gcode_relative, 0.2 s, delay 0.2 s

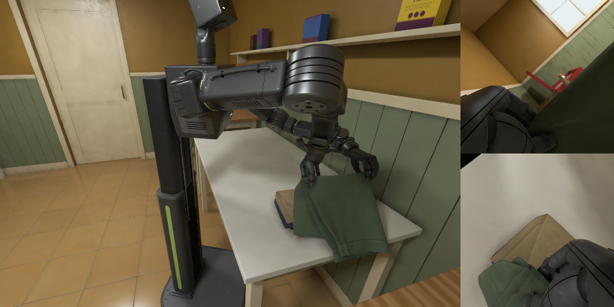R 429 -102 196, 19 -47 -86, -31 80 -51, 3, tips 13 33 103, 18 49 106, 3 47 105, -11 43 104, -23 42 92. L 622 -25 198, 23 -56 -79, -30 74 -61, 1, tips 19 -35 103, 18 -51 106, 4 -47 105, -10 -42 103, -23 -43 92. Base. Camera 293 -731 575, -19 89 -41, 98 21 -1

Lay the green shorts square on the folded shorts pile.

T1 G91 G1 X-2.4 Y4.8 Z-1.6 A0.0 B0.0 C0.0 S0.0
T2 G91 G1 X-1.3 Y4.9 Z-1.8 A0.0 B0.0 C0.0 S0.0
